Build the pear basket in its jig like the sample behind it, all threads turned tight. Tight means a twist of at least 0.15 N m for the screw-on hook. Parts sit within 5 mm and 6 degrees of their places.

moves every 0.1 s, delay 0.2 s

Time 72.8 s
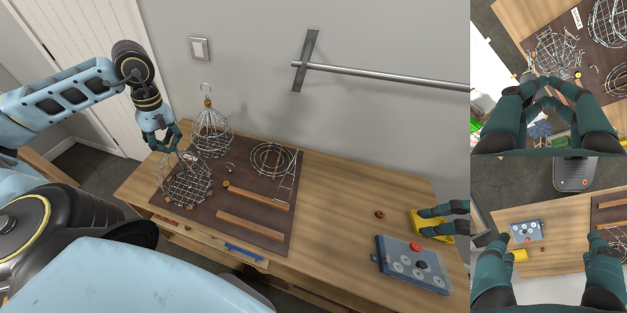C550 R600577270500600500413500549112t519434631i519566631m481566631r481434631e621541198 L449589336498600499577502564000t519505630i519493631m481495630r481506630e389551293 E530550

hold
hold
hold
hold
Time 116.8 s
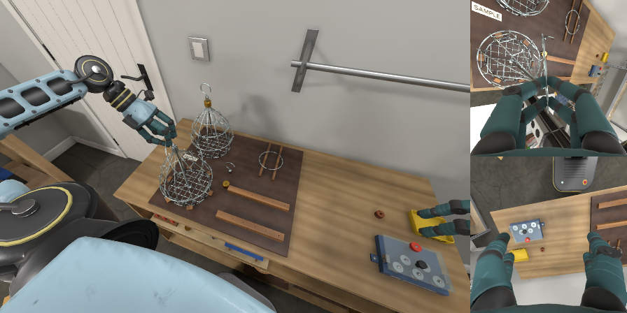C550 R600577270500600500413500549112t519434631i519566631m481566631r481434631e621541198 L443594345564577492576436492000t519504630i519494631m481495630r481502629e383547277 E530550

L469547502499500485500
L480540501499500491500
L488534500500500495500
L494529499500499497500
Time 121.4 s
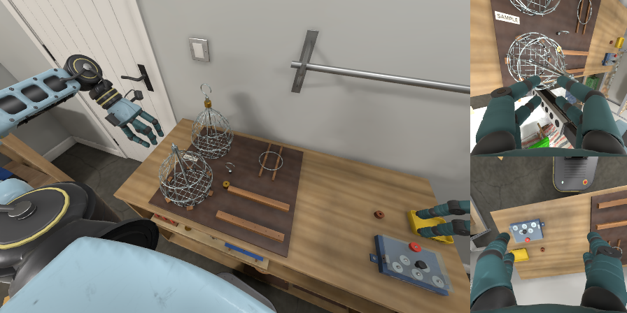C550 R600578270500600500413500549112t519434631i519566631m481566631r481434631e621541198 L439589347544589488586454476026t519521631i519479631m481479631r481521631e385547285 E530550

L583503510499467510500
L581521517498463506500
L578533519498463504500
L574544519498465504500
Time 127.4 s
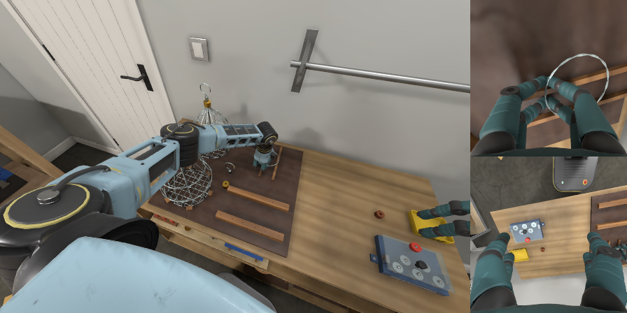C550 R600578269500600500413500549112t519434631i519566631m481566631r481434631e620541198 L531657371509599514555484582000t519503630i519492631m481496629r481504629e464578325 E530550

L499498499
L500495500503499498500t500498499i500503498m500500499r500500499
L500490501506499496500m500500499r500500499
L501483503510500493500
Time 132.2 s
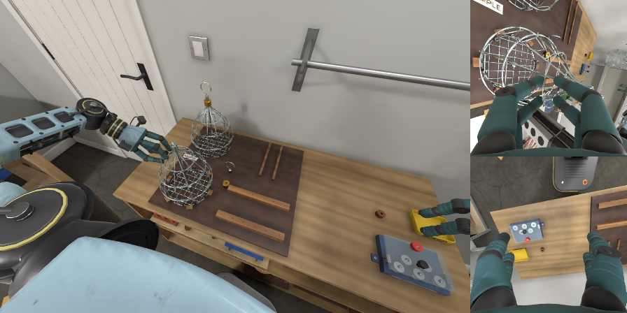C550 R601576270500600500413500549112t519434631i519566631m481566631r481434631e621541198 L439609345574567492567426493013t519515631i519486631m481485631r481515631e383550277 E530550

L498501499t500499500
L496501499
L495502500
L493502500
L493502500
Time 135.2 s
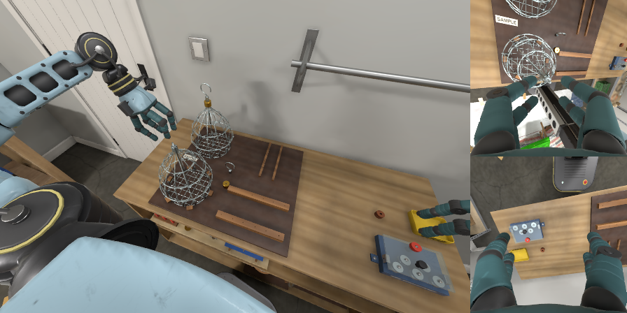C550 R600577270500600500413500549112t519434631i519566631m481566631r481434631e621541198 L452583345533594494593467483037t519527631i519473631m481474631r481526631e388548292 E530550

L557528498504461512500
L549539498505460512500
L541549497505460512500
L536556497505460512500e548514542
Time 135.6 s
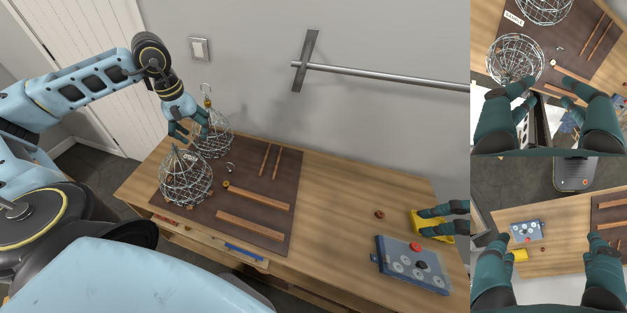C550 R600577270500600500413500549112t519434631i519566631m481566631r481434631e621541198 L475590345513599510595485527039t519528631i519473631m481473631r481527631e399550309 E530550

L531564496504459512500
L527569497504459513500
L523574497504460513500
L519576498504463512500
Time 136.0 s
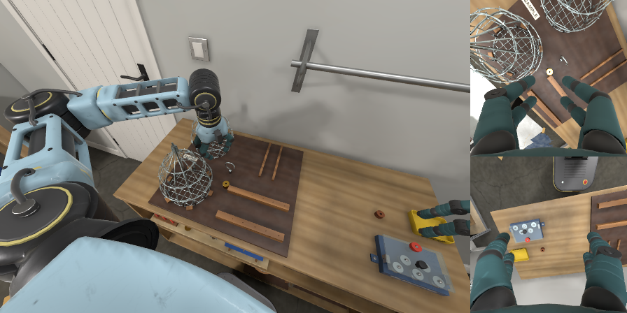C550 R600577269500600500413500549112t519434631i519566631m481566631r481434631e621541198 L485607344495599516578494563039t519528631i519473631m481473631r481527631e415556323 E530550

L510576499504471510500
L501572501503479507500
L493558503
L490542503
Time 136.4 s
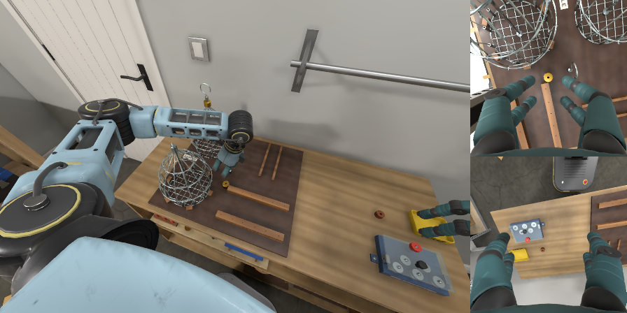C550 R600577269500600500413500549112t519434631i519566631m481566631r481434631e620541198 L491632344475596513547500588039t519528631i519472631m481473631r481527631e431567328 E530550

L491523502
hold
L497503500
hold
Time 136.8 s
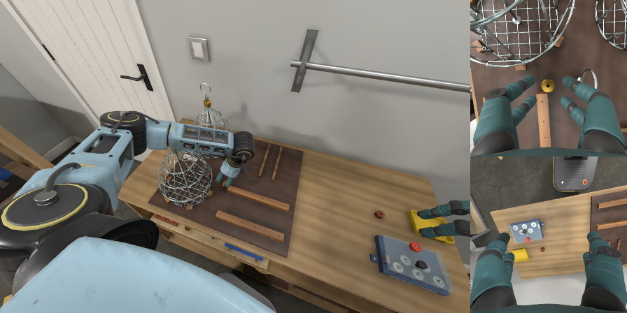C550 R600577269500600500413500549112t519434631i519566631m481566631r481434631e621541198 L489645345472595513541500591039t519528631i519472631m481473631r481527631e432570327 E530550

hold
hold
hold
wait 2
L498500500500499500500
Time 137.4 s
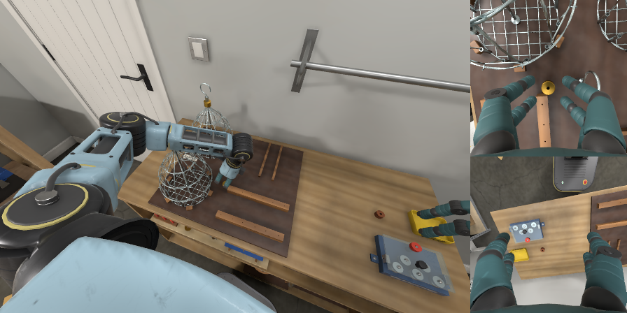C550 R600577269500600500413500549112t519434631i519566631m481566631r481434631e620541198 L489646345472595513541500591039t519528631i519472631m481473631r481527631e432570327 E530550

hold
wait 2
Le503496502
L500499499e505488505
Le509479508
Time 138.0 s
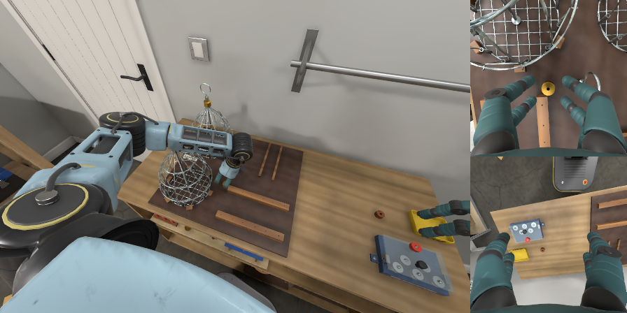C550 R600577269500600500413500549112t519434631i519566631m481566631r481434631e620541198 L488646345472595512540500591039t519528631i519472631m481473631r481527631e432570327 E530550

Le512471510
Le515467510
Le518466509
L499499499e518467507
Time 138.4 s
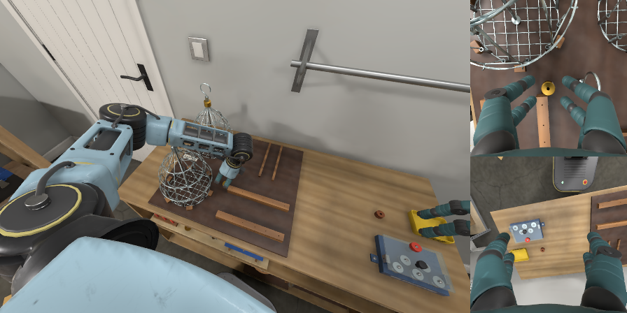C550 R600577269500600500413500549112t519434631i519566631m481566631r481434631e620541198 L489646345472595513541500591039t519528631i519472631m481473631r481527631e435562330 E530550

Le517473505
hold
L499499500
hold
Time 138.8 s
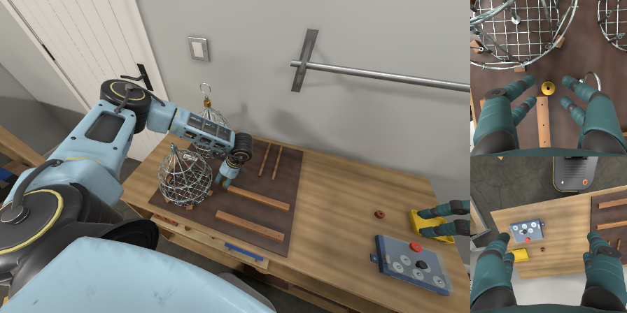C550 R600577269500600500413500549112t519434631i519566631m481566631r481434631e620541198 L489646345472595513540500591039t519528631i519472631m481473631r481527631e439552332 E530550

hold
L498504500500500502500
L497509500501501503500
L495517501502501504500
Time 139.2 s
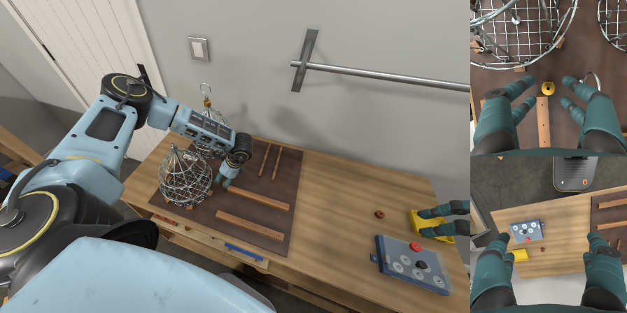C550 R600577269500600500413500549112t519434631i519566631m481566631r481434631e620541198 L489646345472595512540500591039t519528631i519472631m481473631r481527631e440552332 E530550

L493522502502501504500
L492522502
L493518501501500502500
L495511501
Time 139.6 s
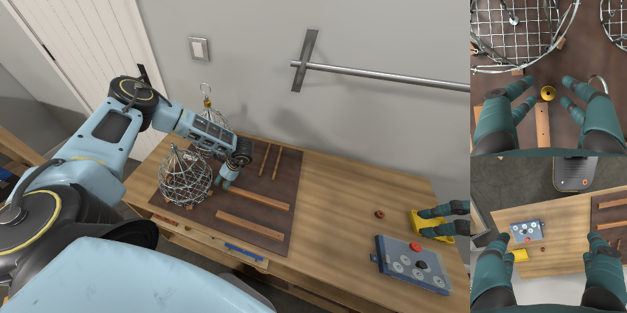C550 R600577269500600500413500549112t519434631i519566631m481566631r481434631e620541198 L487651346468594514541500591039t519528631i519472631m481473631r481527631e443555332 E530550

hold
hold
Lt500495500i500505500m500505500r500495500
hold
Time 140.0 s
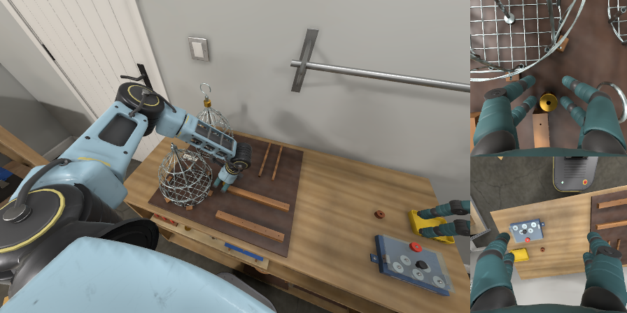C550 R600577269500600500413500549112t519434631i519566631m481566631r481434631e620541198 L485655346467593515541500591039t519528631i519472631m481473631r481527631e444557332 E530550

Li500505500
Lt500495500i500505500m500505500r500495500
Lt500495500i500505500m500505500r500496500
Lt500498500i500502500m500502500r500498500
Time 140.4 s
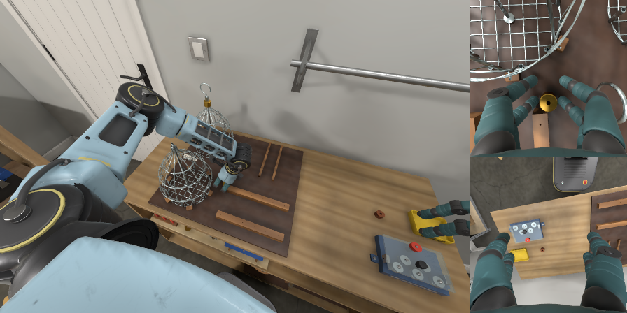C550 R600577269500600500413500549112t519434631i519566631m481566631r481434631e620541198 L485655346467593515541500591028t519522631i519478631m481477631r481522631e444557332 E530550

Lt500499499i500504498m500505498r500496498
Lt500496498i500509497m500510497r500490497
Lt500492497i500515494m500516494r500484494
hold
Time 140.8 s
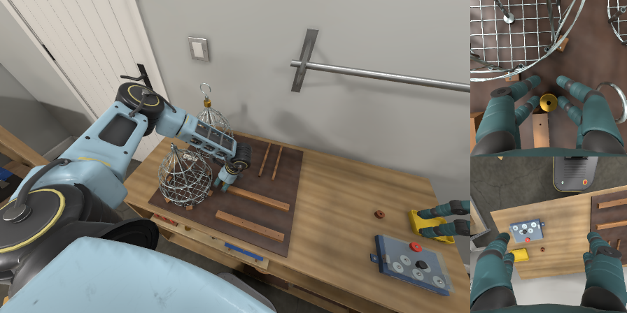C550 R600577269500600500413500549112t519434631i519566631m481566631r481434631e620541198 L485655347467593515541500591020t519519630i519483630m481479631r481521631e444557332 E530550

Li500508497r500485495
Li500502499
L500498499t500501500m500514495r500486495
L501494498i500497501m500512496r500487496
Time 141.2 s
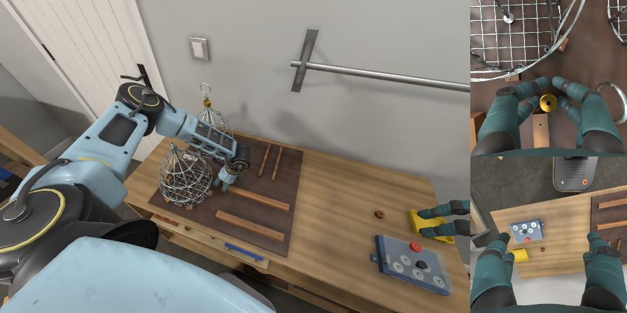C550 R600577269500600500413500549112t519434631i519566631m481566631r481434631e620541198 L485655346467593515541500591001t519512628i519494626m481480631r481520630e444557332 E530550

L503488497t500502501i500497502r500489497
L506480496
L509475495t500499500i500501500m500514495r500486495
L508479495i500501499m500513495r500486495
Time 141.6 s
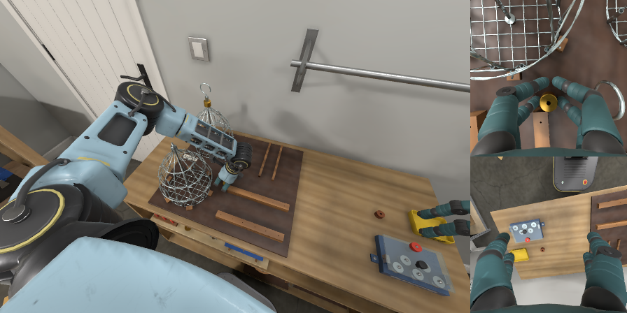C550 R600577269500600500413500549112t519434631i519566631m481566631r481434631e621541198 L486652346467593515541500591006t519514629i519492627m481480631r481521631e443555332 E530550

Lt500499500m500512496r500487496
Lt500501500i500499500m500511496r500488496
Li500497501r500489496
Lt500502500m500510497r500490497
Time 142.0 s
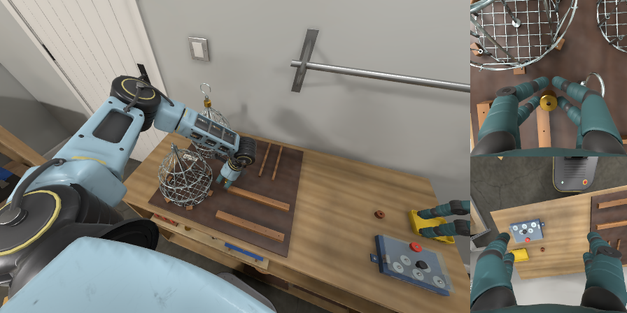C550 R600577269500600500413500549112t519434631i519566631m481566631r481434631e620541198 L488647345467593515541500591003t519512628i519493626m481480630r481520631e443553332 E530550

Li500498501r500489497
L499499499t500499500i500501500m500512496r500488496
Li500503499m500514495r500486495
L501495499t500497499i500504499r500485495
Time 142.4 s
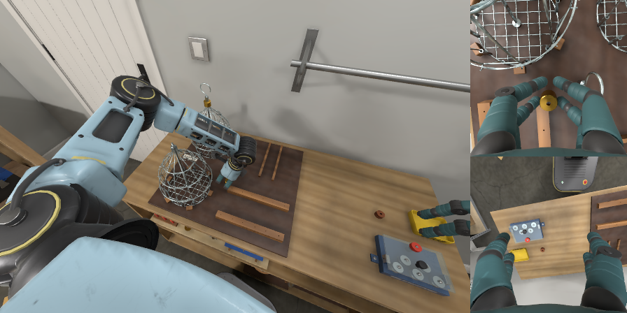C550 R600577269500600500413500549112t519434631i519566631m481566631r481434631e620541198 L488647345467593515541500591007t519514628i519491627m481480630r481520631e443553332 E530550

L503489498i500503499m500515495
L505476497499500499500t500499499i500501499m500514495r500486495
L505462495499500498500t500501501i500499501m500513496r500487496
L500449494499500497500t500502501i500498501m500512496r500488496
L492441495498500497500
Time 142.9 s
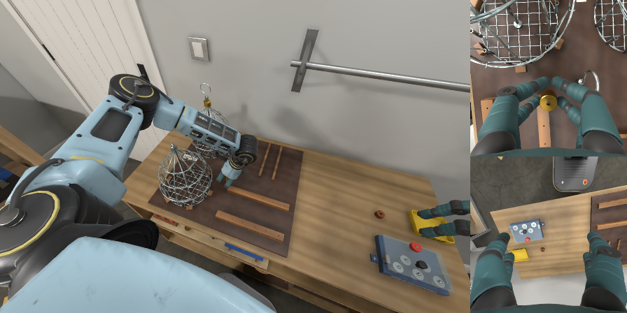C550 R600577269500600500413500549112t519434631i519566631m481566631r481434631e620541198 L490641344468594514541500591002t519512628i519494626m481480630r481520630e442550332 E530550

L481438497498500496500i500498500m500511496r500489496
L471439499497500496500t500501501i500498501m500510497r500489497
L465440500498500496500
L463442500497500497500t500501500i500499500m500511496
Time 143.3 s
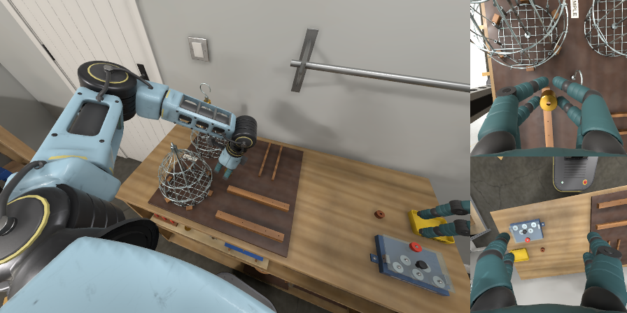C550 R600577269500600500413500549112t519434631i519566631m481566631r481434631e620541198 L486621343473595513541500591006t519513629i519491627m481480630r481520630e429543329 E530550

L463441500498500497500m500511497
L463442500497499497500t500504502i500491504m500502501r500497501
L461443501497499497500i500491504m500503501
L459444501497500496500r500496500
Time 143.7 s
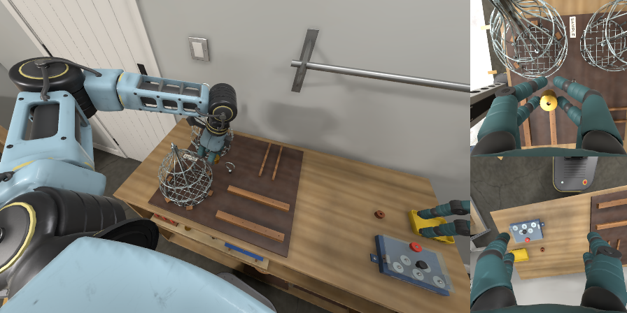C550 R600577269500600500413500549112t519434631i519566631m481566631r481434631e621541198 L474601344477597510541500591009t519515629i519490628m481480631r481521631e412540320 E530550

L454451502497500496500m500505500r500495499
L448460503497500496500r500494499
L447480504498500497500m500506499
L452501505498500497500r500493498
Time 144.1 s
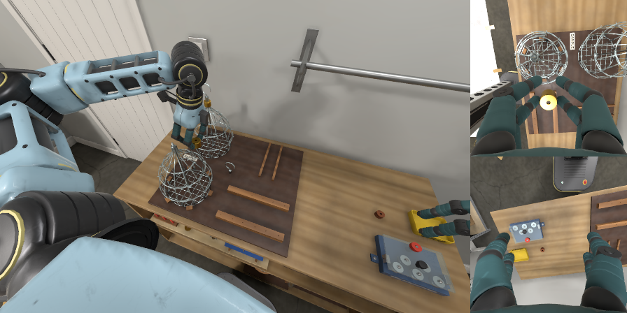C550 R600577269500600500413500549112t519434631i519566631m481566631r481434631e621541198 L459584344483598507541500591019t519518631i519482631m481479632r481521632e400544310 E530550

L465516503m500507498r500493498
L480520502m500508498
L492518500m500508497r500492497
L498516499m500509497
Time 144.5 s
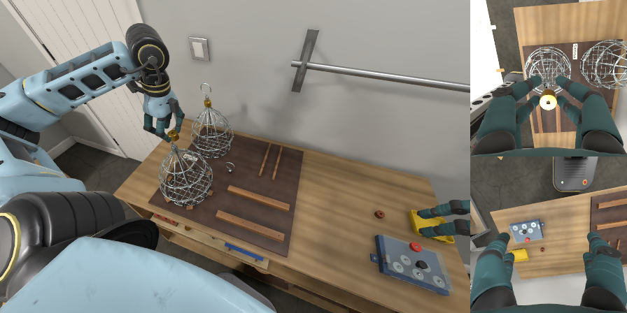C550 R600577270500600500413500549112t519434631i519566631m481566631r481434631e621541198 L447586346486599505541501591020t519518631i519482631m481479633r481520632e393550301 E530550

L500511499m500509496r500491497
Lm500509496
Lm500510496
Lr500490497
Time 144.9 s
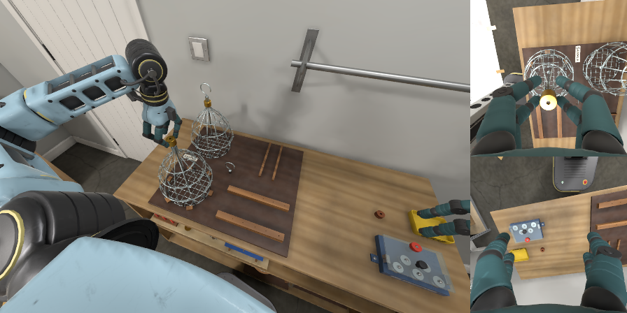C550 R600577270500600500413500549112t519434631i519566631m481566631r481434631e621541198 L446591346485599505541501591020t519518631i519482631m481480632r481520632e392551300 E530550

Lm500511497
L500500498r500489496
hold
Lt500499499i500502499m500506498r500492497
L500500498501500499500t500495498i500507497m500509497r500491497
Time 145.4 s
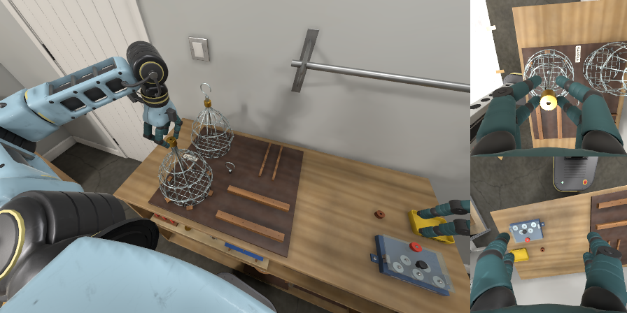C550 R600577270500600500413500549112t519434631i519566631m481566631r481434631e621541198 L446591346485599506541501591020t519518631i519482631m481480631r481520632e392551300 E530550

L501500497t500492498i500512496m500513496r500486496
L501501497t500492498i500513496m500515495r500485495
L501502498501500499500i500509497
L500502498t500498499i500504498
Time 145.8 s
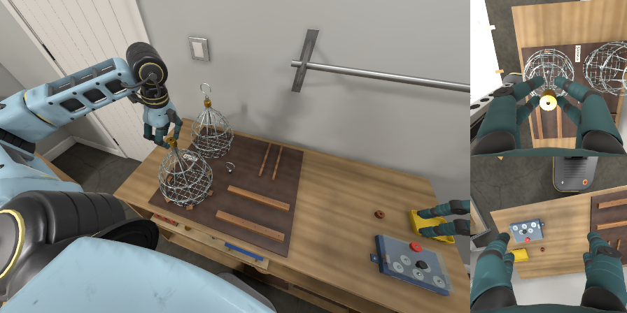C550 R600577270500600500413500549112t519434631i519566631m481566631r481434631e621541198 L446591345486599506541500591004t519511629i519491628m481479631r481520631e392552300 E530550

L500503499t500506503i500490504m500506500r500496500
L500503499t500507502r500495499
L500504499t500506502m500508499
L500505499r500492499
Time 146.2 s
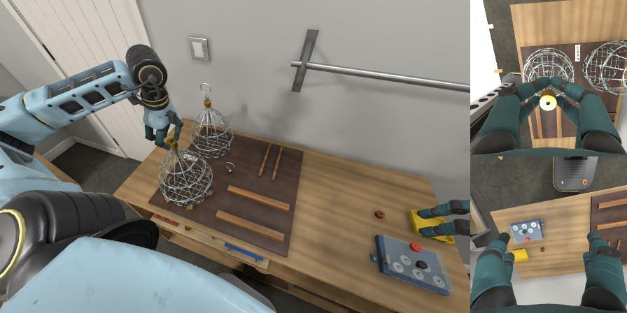C550 R600577270500600500413500549112t519434631i519566631m481566631r481434631e621541198 L447592345487599507541499591004t519512630i519491629m481479632r481520632e392552299 E530550

L500506499m500509497
L500507498m500510497r500491498
L500507498m500511497r500490497
L500507498m500511497r500489497
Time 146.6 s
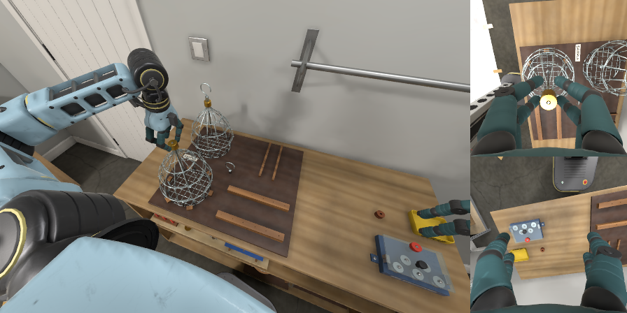C550 R600577270500600500413500549112t519434631i519566631m481566631r481434631e621541198 L447595345487599507541499591015t519516631i519485631m481480632r481521633e391552299 E530550

L499506499m500512497r500488496
L499505499m500512496r500487496
Lm500513496r500486495
L500499499m500514496r500486495
